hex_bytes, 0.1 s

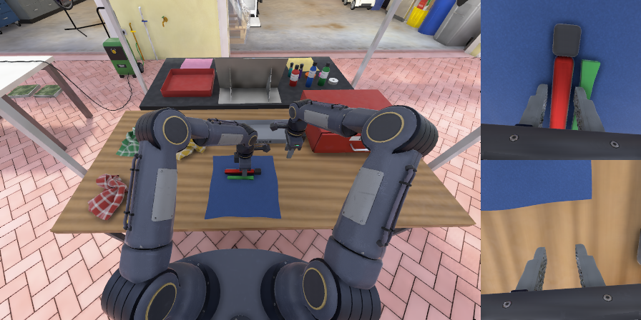R 215 601 520, 0 100 1, 0 -1 100, 35. L 19 671 468, 0 100 0, 1 0 -100, 32. Base. Head 0 52. Camera 693, 0 78 62, 100 0 0

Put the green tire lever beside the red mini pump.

800800800800800800AFA800800800800800800AAE800800800800800
